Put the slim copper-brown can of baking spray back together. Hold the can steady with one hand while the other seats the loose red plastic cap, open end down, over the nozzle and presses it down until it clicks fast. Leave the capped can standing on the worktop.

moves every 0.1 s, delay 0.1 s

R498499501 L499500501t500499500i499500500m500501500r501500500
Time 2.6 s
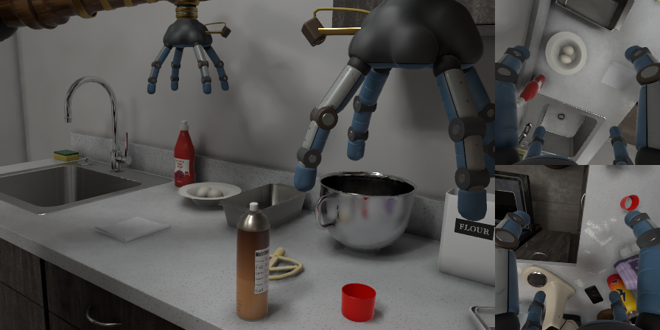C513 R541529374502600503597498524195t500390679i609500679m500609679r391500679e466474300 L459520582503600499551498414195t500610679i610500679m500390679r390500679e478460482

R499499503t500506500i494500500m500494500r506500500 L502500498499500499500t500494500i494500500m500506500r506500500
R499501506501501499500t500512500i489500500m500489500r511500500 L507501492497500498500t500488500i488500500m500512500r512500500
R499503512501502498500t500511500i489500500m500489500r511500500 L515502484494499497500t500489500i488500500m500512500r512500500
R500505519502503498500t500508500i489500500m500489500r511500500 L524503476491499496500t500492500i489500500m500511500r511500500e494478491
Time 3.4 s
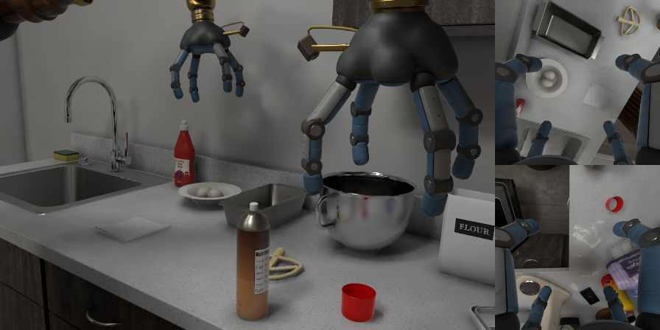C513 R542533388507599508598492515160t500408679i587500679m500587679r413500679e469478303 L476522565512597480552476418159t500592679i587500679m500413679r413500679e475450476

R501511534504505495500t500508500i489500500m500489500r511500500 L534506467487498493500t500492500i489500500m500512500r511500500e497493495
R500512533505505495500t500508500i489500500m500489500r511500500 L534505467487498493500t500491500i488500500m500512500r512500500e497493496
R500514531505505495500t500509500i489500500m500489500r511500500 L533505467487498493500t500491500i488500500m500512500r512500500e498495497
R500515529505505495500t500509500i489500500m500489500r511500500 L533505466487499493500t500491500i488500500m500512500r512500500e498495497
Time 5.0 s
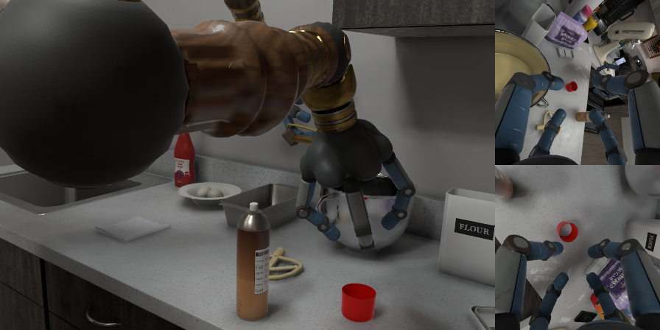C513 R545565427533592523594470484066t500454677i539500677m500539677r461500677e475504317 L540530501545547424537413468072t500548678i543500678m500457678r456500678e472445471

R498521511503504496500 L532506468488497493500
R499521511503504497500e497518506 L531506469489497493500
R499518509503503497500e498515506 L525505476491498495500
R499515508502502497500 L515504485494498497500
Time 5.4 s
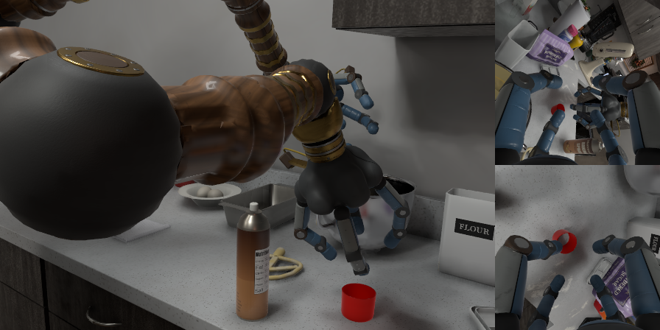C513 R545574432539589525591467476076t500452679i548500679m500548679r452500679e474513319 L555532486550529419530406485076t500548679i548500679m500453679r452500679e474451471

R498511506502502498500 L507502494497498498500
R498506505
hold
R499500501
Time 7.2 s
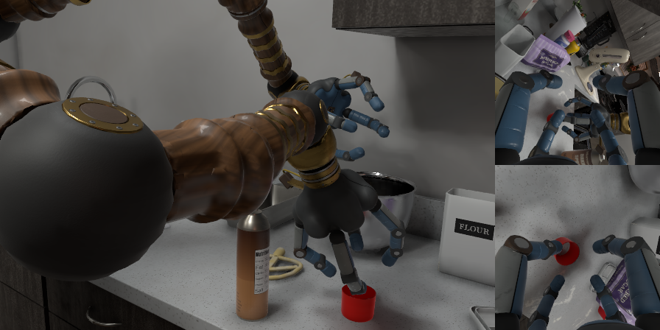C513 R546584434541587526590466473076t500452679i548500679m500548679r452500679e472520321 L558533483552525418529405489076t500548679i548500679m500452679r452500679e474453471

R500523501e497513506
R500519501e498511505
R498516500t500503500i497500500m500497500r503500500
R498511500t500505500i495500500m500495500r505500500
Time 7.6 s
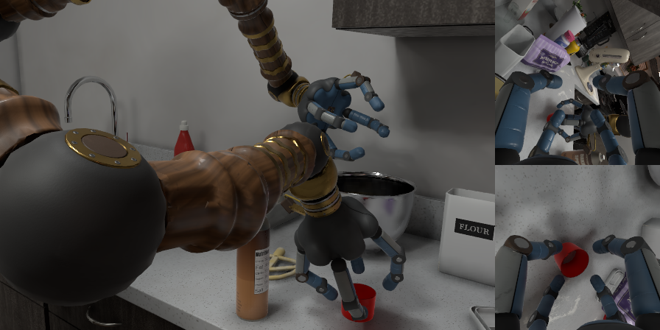C513 R547594434542587526590465473076t500452679i548500679m500548679r452500679e471525323 L558533483552525418529405489076t500548679i548500679m500452679r452500679e474453471

R499506501t500505500
Rt500505500i495500500m500495500r505500500
Rt500505500i495500500m500495500r505500500
Rt500505500i495500500m500495500r505500500
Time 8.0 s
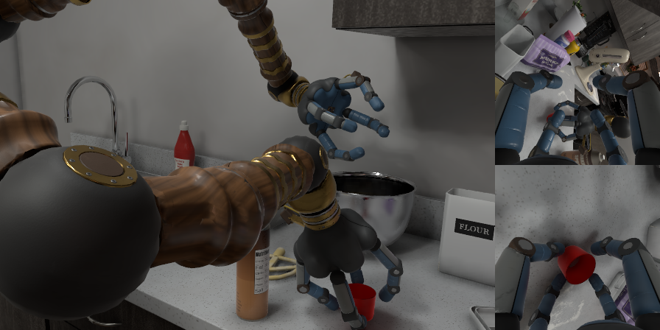C513 R547598434542587526590465473065t500458679i543500679m500543679r457500679e470527323 L558533483552525418529405489076t500548679i548500679m500452679r452500679e474453471

Rt500505500i495500500m500495500r505500500
Rt500501500i499500500m500499500r501500500
Rt500503498i495500498m500495498r505500498
Rt500507497i490500496m500490496r510500496
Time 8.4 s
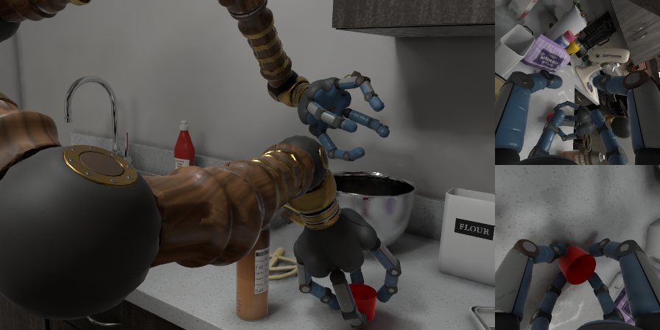C513 R547598434542587526590465473058t500462679i540500679m500540679r460500679e470527323 L558533483552525418529405490076t500548679i548500679m500452679r452500679e474453471

Rt500509496i486500494m500486494r514500494
Rr513500495
Ri489500496m500489496
Rt500508497
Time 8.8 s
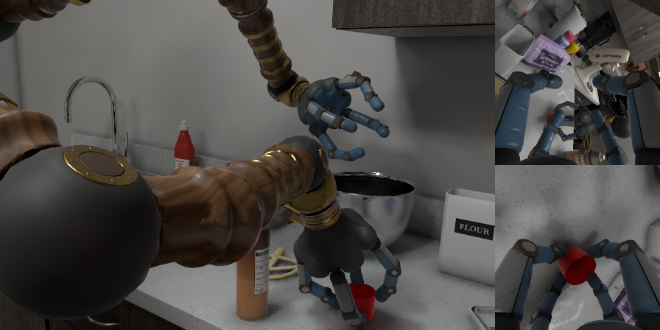C513 R547598434542587526590465473054t500463678i537500677m500537677r462500678e470527323 L558533483552525418529405490076t500548679i548500679m500452679r452500679e474453471

R499497500502501501500
R499494500506502503500 L499499500
R499491499510503505500 L499500498
R499488499513503506500e490505490 L498501497
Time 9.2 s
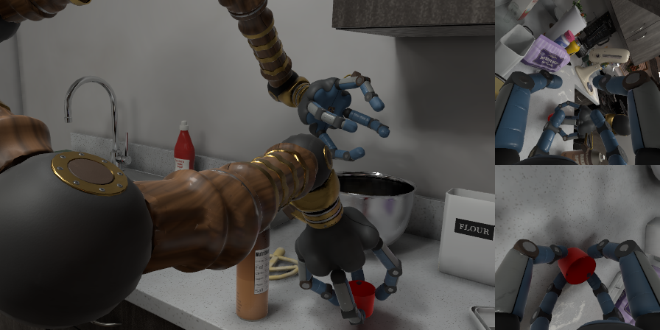C513 R547597434540587531590470469052t500464678i536500677m500536677r463500678e469528322 L558533483552525418529405490076t500548679i548500679m500452679r452500679e474453471

R500485499515503507500 L498501497
R500485499516504508500 L499502496
R499485499516504508500 L499503495
R499485499516504508500 L499503495499500499500
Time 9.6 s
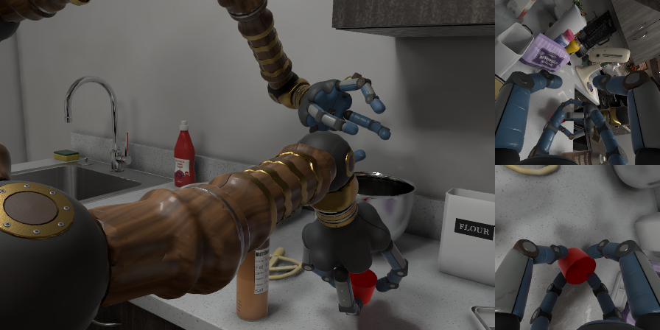C513 R547591434532582548590489459052t500464678i536500677m500536677r463500678e463532317 L558534481552525418529405490076t500548679i548500679m500452679r452500679e474453470

R500485500517504507500e487513495 L498503494
R500486500517504507500 L498504493500500500500
R499486500516504508500 L499504492
R499486499516504508500 L499505491
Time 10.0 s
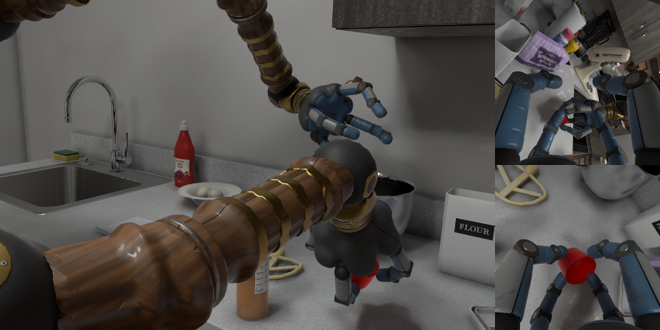C513 R547584434527571565587510453052t500464678i536500677m500536677r463500678e456538314 L558536478552524418528405490076t500548679i548500679m500452679r452500679e474454468

R498486500516504508500 L499505491
R499486500516504507500 L499505491
R499486500516504507500 L499505490
R499486500516504508500e488517507 L499506490
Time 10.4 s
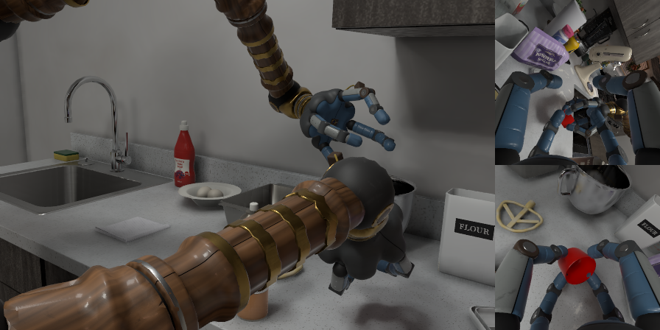C513 R547577434524556579582532452052t500464678i536500677m500536677r463500678e449546314 L559539473552524418528405490076t500548679i548500679m500452679r452500679e473455466

R499486500516504508500e488517508 L499506490
R499487501516504507500e488519511 L499505490
R500488501516504507500i490499497m501491497e488520513 L499505490
R500488501517504508500e488519514 L498505490
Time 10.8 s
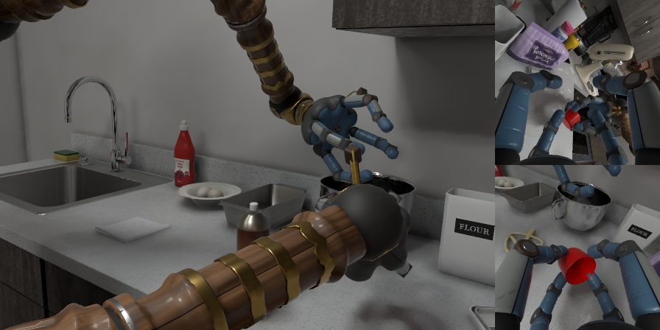C513 R547571434523539589574553458052t500464678i536500677m500536677r463500678e443554317 L559541468552524418528405490076t500548679i548500679m500452679r452500679e473457463

R501488501517504508500 L498505490
R502490502516504507500 L499505491
R503491503516505507500 L499506492
R504491503516505508500 L499505492
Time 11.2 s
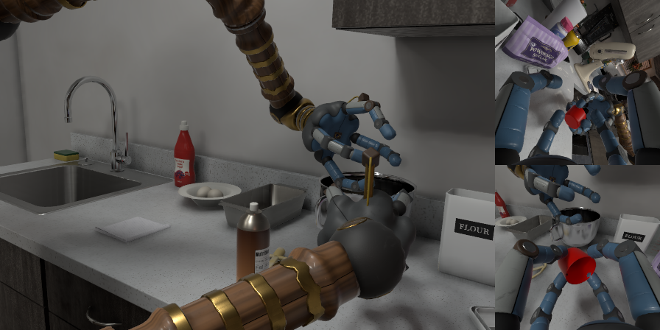C513 R549566435526518595564571469052t500464678i536500678m500536677r463500678e437562323 L559544463552524418528405490076t500548679i548500679m500452679r452500679e472458460

R504492503516504508500 L499504492
R505493503516504507500 L499503493e500509495
R507494503516505507500 L499503494e500513493
R508494503516505508500 L499502494e500513493
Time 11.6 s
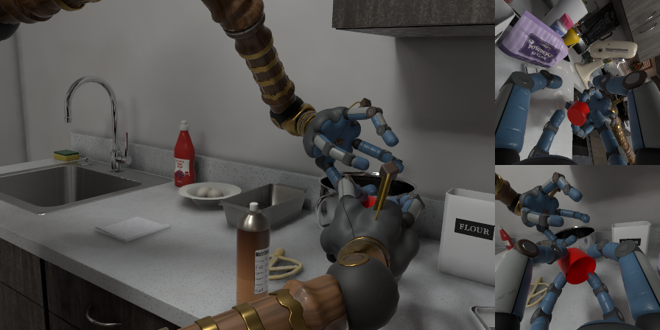C513 R552562435531498595553583484052t500464678i536500678m500536677r463500678e432570332 L559546460552524418528405490076t500548679i548500679m500452679r452500679e472460458

R508495504516505508500 L499502496e500509496
R508496505516504507500 L498501497e501507499
R509496505516504507500 L498501498499500499500
R510497504515505506500 L499500498
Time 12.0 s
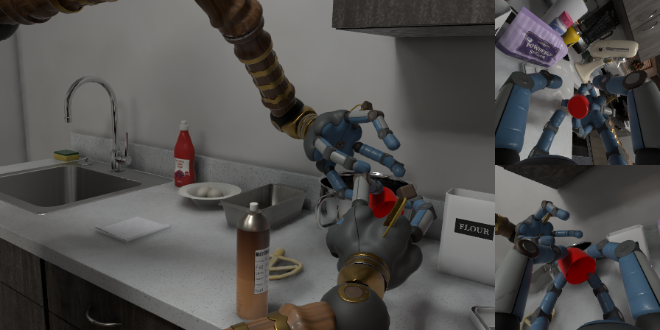C513 R557559436538480590542591503052t500464678i536500678m500536677r463500678e430575341 L559547458552524418528404490076t500548679i548500679m500452679r452500679e471462454

R507499503511504505500 L499500499500500500500
R503499503507502503500
hold
R499499501501501500500i490499496m499492497
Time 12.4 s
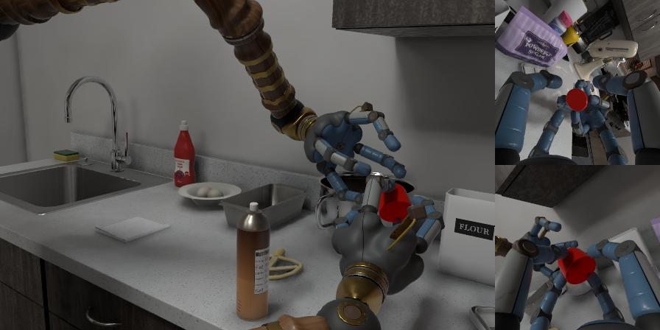C513 R560559437543470585536592515052t500464678i536500678m500536677r463500678e429577348 L559548457552523418528404490076t500548679i548500679m500452679r452500679e471463454

R499499501500501500500
hold
R498498501 L499500501
L499502498
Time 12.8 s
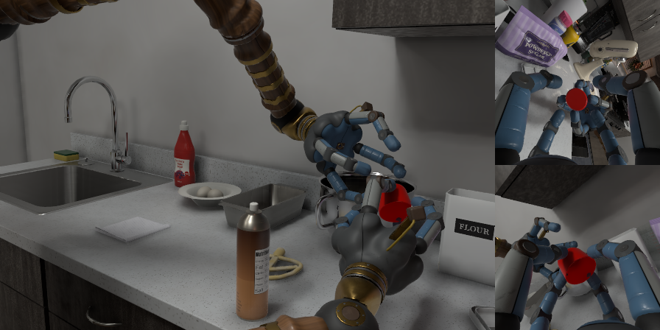C513 R560559437544470585536592515052t500464678i536500678m500536677r463500678e428578349 L559548457552523418528404490076t500548679i548500679m500452679r452500679e471463454

L498504493
L498507487
L499510483
L500511481501499501500e496515486
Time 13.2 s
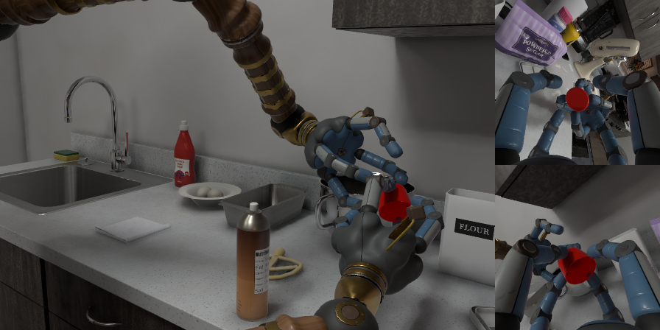C513 R560559437544470585536592515052t500464678i536500678m500536677r463500678e428578349 L559551453552523418528404490076t500548679i548500679m500452679r452500679e470464452

L499511481e494517482
L498509483e495515486
L498508486t500496500i498500500m500502500r502500500e498512493
L499506490t500494500i495500500m500505500r505500500e498511494
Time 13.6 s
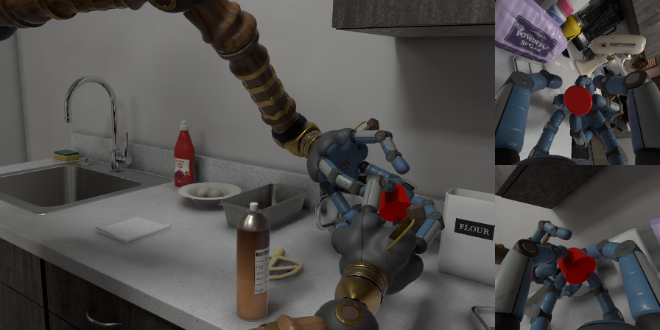C513 R560559437544470585536592515052t500464678i536500678m500536677r463500678e428578349 L560556444552525419529405490076t500548679i548500679m500452679r452500679e468469445

L499503494t500494500e498511494
Lt500494500i495500500m500505500r505500500e499508497
Lt500494500i495500500m500505500r505500500
Lt500494500i495500500m500505500r505500500
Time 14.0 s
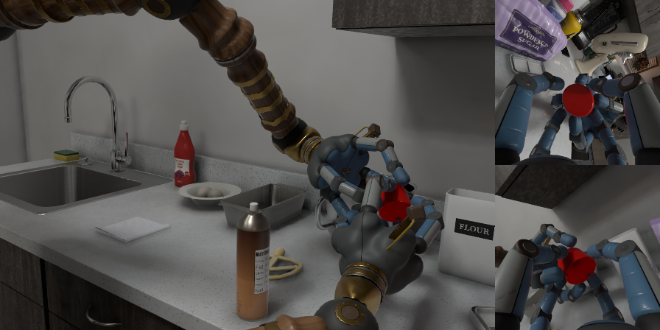C513 R560559437544470585536592515052t500464678i536500678m500536677r463500678e428578349 L560557442553525419529405490062t500540679i542500679m500458679r458500679e466472442

Lt500494500i495500500m500505500r505500500
L499499501t500499500i495500500m500505500r499500500
Li501500500m500505500r499500500
Lm500505500
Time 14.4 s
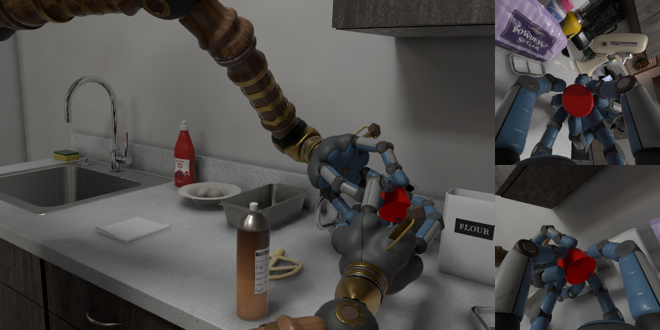C513 R560559437544470585536592515052t500464678i536500678m500536677r463500678e428578349 L560557442553525419529405490053t500537680i539500679m500463679r459500679e466472442

Lt500495498i495500498m500503498r506500498
Lt500489496i486500495m500509495r513500495
Lt500485493i480500492m500516492r519500492
Rt500505498i493499498m500494499r509500497 Lt500485494i480501492m500518492r520500492
Rt500502500i498500500m500498500r503500499
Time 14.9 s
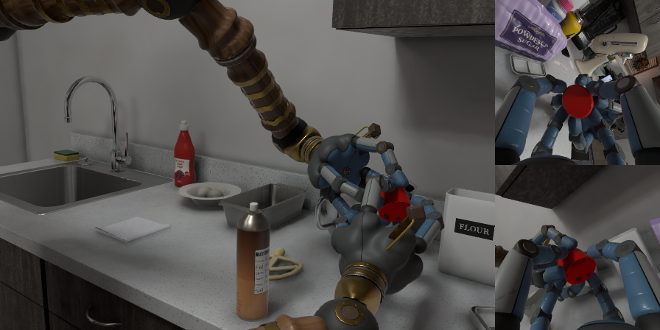C513 R560559437544470585536592515051t500465678i536500678m500536677r463500678e428578349 L560557441553525419529405490048t500534678i537499678m500466678r461500678e466472442

Rt500499500i501500500m500501500r499500500 Lt500487495
Rt500498500m500502500r499500500 Lr518501493
Rt500497500i502500500m500503500r499500500
Rt500497500i502500500m500503500r498500500
Rt500496500i504500500m500504500r496499500
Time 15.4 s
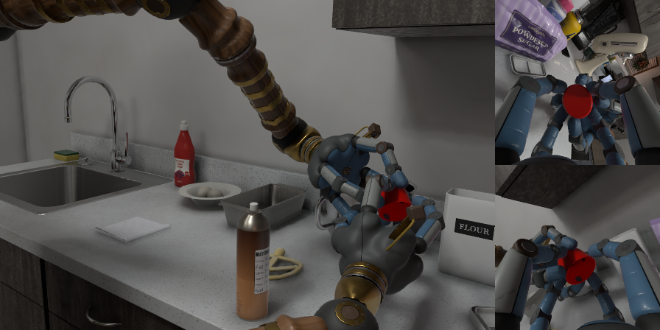C513 R560559437544470585536592515056t500462678i538500678m500538678r461500678e428578349 L560557442553525419529405490048t500534679i536499678m500466678r462499678e466472442

hold
Rt500498500i502500500
Rt500498500i502500500m500502500r499500500
Rt500496500i503500500m500504500r497500500
R498501498t500494501i506500501m500506501r495501500 L499498503
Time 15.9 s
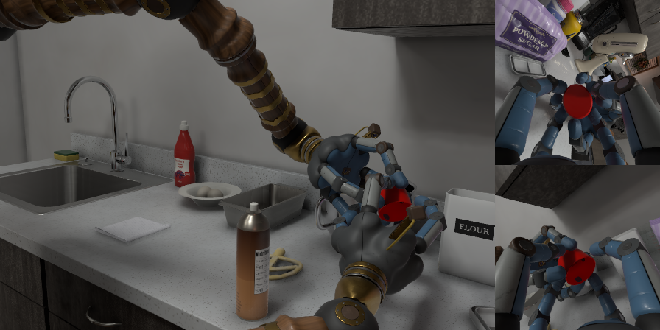C513 R560559437544470585536592515063t500459678i542500678m500541678r457499679e428578349 L560557442553525419529405490048t500534679i536499678m500466678r462499678e466472442

R499503495t500495501 L498497505
R499505490m500504501 L496495507501501499500m498518492
R498507485t500498500e502496494 L494493508502503498500
R495510481499499499500t500499500 L489492507505506497500
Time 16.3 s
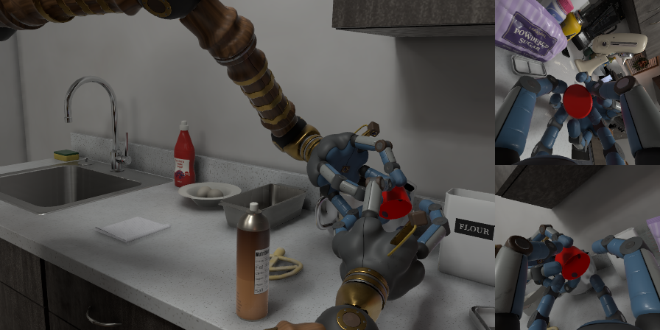C513 R560560435544470584536592515075t500453679i547500679m500547679r453500679e428578348 L559556443552525419528405489048t500534679i536499678m500466678r463500678e467472442

R491512479498498498500t500497500i503500500m500502500r497500500 L485491506509508496500
R485513481497497497500t500492500i508500500m500508500r492500500 L481490503511510495500
R480511484496496495500t500487500i513500500m500513500r487500500 L480490503512511494500
R476509487494495494500t500488500i512500500m500512500r488500500 L479491503512511494500
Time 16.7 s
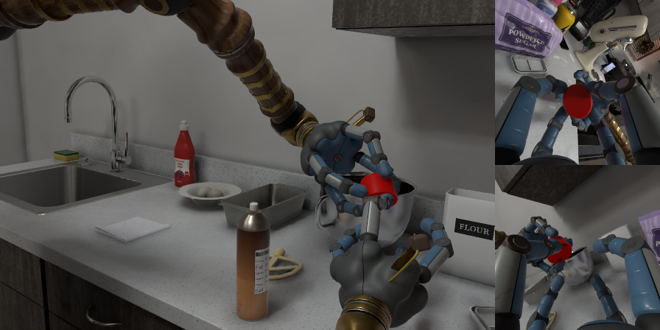C513 R557566426541471586538592513082t500449679i550500679m500550679r449500679e425579346 L553553445545532417521406474048t500534679i536499678m500466678r462500678e465470439

R473509489493494494500t500493500m500508500 L480491503512512494500
R471509491494493494500e493500490 L480491502512512494500
R470509492494493493500 L479491502512512494500e492500488
R470508491493493493500 L479490502512511494500t500487494i483503493m499518492r517500493e493492491
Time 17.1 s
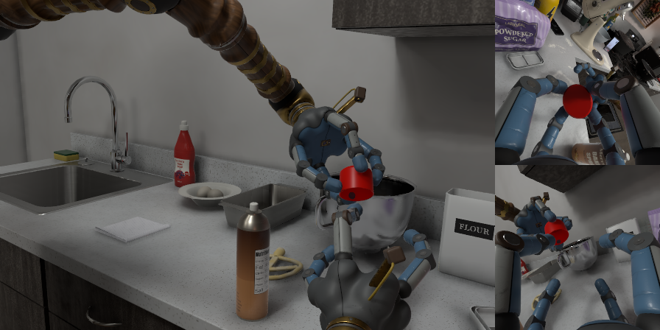C513 R545571420532475591545589509105t500437679i562500679m500562679r438500679e419580343 L544550446534545417506411454048t500534679i536499678m500466678r462500678e461471433

R470508491493493493500 L479489502512511495500e494485494
R470508491493493493500 L479490502513512495500e493481494
R470508491493493493500 L479490502513512494500e491481492
R470508491494493493500 L479491502513512494500e490480492
